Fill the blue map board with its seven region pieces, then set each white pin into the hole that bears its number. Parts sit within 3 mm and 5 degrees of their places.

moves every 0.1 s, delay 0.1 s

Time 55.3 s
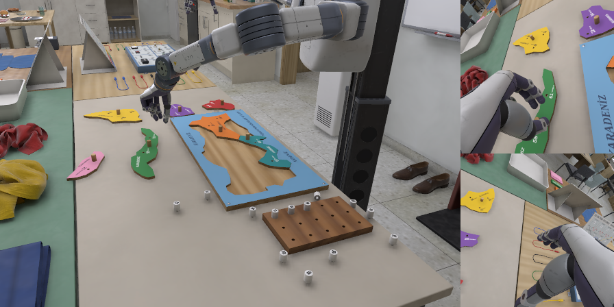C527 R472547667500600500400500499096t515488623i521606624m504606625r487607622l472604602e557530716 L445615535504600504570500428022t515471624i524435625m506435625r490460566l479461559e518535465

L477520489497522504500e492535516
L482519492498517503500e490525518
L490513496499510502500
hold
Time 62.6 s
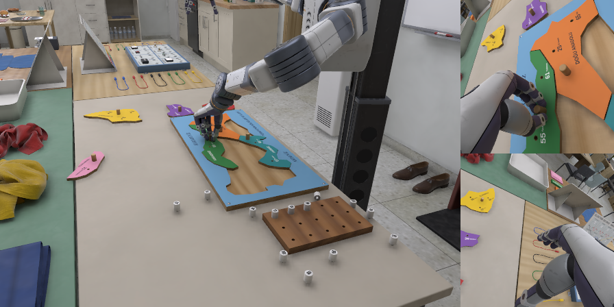C527 R472547667500600500400500499096t515488623i521606624m504606625r487607622l472604602e557530716 L486632537499600495567497425007t515464624i524441625m506444625r490457556l478458551e534550452

L501494500t500508500i500492500m500490500r500502504l500502503
L501490500t500506500i500494500m500492500r500501503l500501503
L500493500i500497500r500502507l501502506
L500498500r500500504l501501503
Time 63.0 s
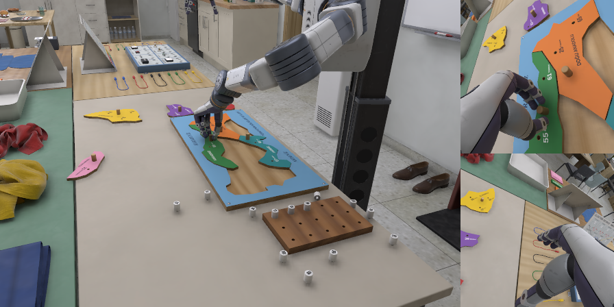C527 R472547667500600500400500499096t515488623i521606624m504606625r487607622l472604602e557530716 L486629537499600495567497426022t515472624i524434625m506435625r490458558l478459553e535549452

L500500500r500501503l501502504
Lr500500502l501501503
R502501501 L500498501t500499500r500501504l500500503
R509509505 L499487502t500494499i500502500m500502500r500501502
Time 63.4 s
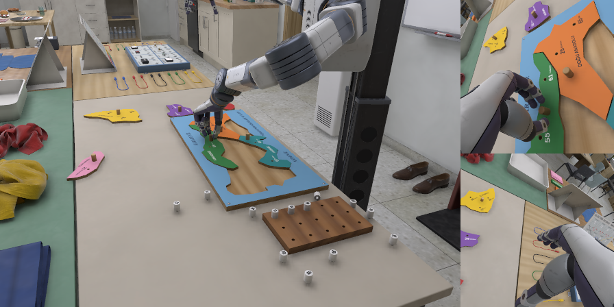C527 R472547667500600500400500499096t515488623i521606624m504606625r487607622l472604602e557530716 L486629537499600495567497425024t515473624i524434625m506434625r490459563l479461558e535548452

R518520511 L497478507t501500500i500499500m501500500r500501502l500500501
R528531519 L488481525501499500500t500496499i500502499m500502499e478494515
R535538523 L480490544501498499500t500502500i500500501m501500500r500500501
R536542525 L474497552501497499500i500501500
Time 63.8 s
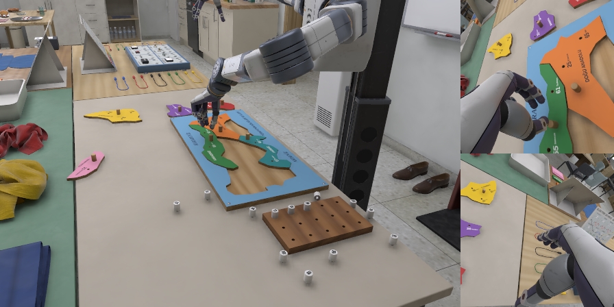C527 R482557672500600500400500499096t515488623i521606624m504606625r487607622l472604602e568533718 L483622545499600496567498426020t515470624i524435625m506435625r490460566l479461559e531546454

R535541524e560504501 L473500554501496500500t500502501m500499501
R529532518e547503498 L474500554501496501500
R522522512e533502497 L474499554501497501500
R511511506 L474500553501497500500
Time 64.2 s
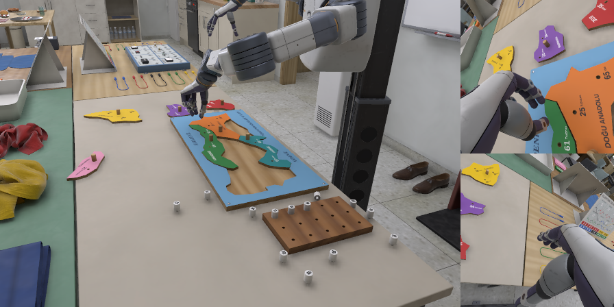C527 R495572681500600500400500499096t515488623i521606624m504606625r487607622l472604602e592534718 L472621568500600497571498430022t515471624i524435625m506434625r490460566l479461559e514551473

L473501554501496500500e474506552
L473501554501496501500e478505554
L473499553501497501500e483505553
L475499553502497501500e487506555
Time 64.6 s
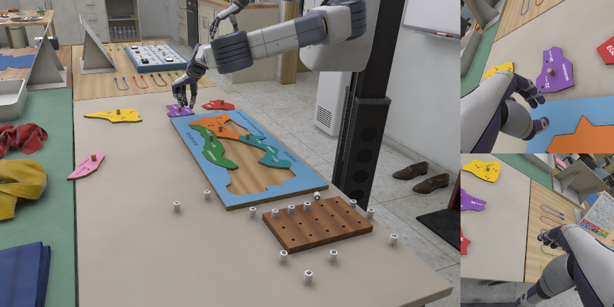C527 R497574682500600500400500499096t515488623i521606624m504606625r487607622l472604602e596534718 L461621592500600498575498433022t515471625i524435625m506434625r490460566l479461559e502553495

L476501550502497501500e491506554
L481505537501497501500
L488508523
R500500500 L494506510
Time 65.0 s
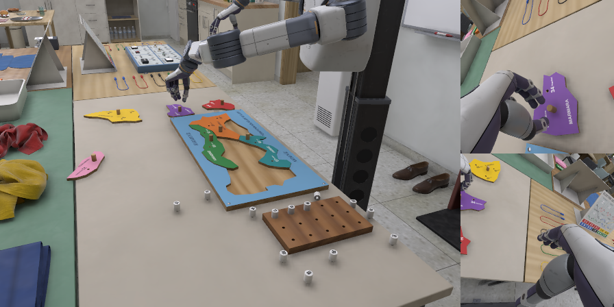C527 R497574682500600500400500499096t515488623i521606624m504606625r487607622l472604602e596534718 L452623611500600499577499437022t515471625i524435625m506434625r490460566l479461559e499555517

hold
hold
R500500500
hold
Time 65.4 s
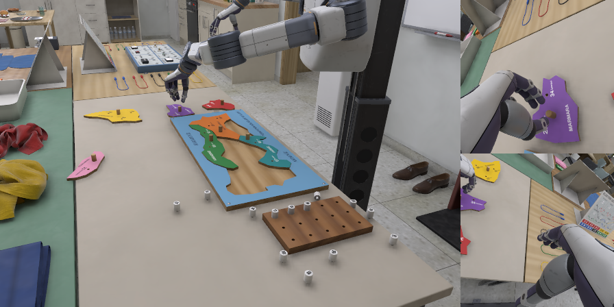C527 R497574682500600500400500499096t515488623i521606624m504606625r487607622l472604602e596534718 L452624612500600500577500437022t515471625i524435625m506434625r490460566l479461559e499557521

hold
L499512500
L499523500t500494500i500504501m500505500
L500526501501500499500
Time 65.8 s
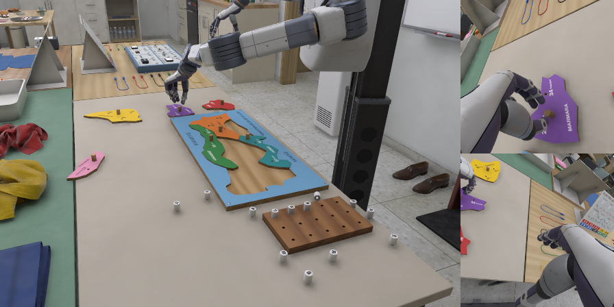C527 R497574682500600500400500499096t515488623i521606624m504606625r487607622l472604602e596534718 L451627612500600500577500437021t515471625i524435625m506434625r490460566l479461559e499558521

L500521500i500505500m500505500
L500512500t500495500i500506500m500506500
Lt500498499i500503499m500501499
Lt501493498i499504499m500503499r500500499l500500499
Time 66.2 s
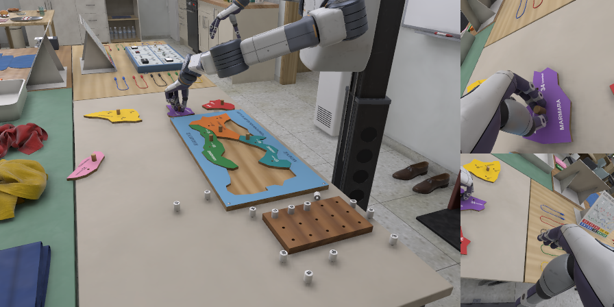C527 R497574682500600500400500499096t515488623i521606624m504606625r487607622l472604602e596534718 L451634612500600501577500437009t515466625i524441626m506441626r490460566l479461559e501563523

Lt501489496i499505497m500504497r500500497l501500497
Lt501487496i499507498m500506498
Lr500500497
L500498500r500500497l501499497
L499486500e497490497
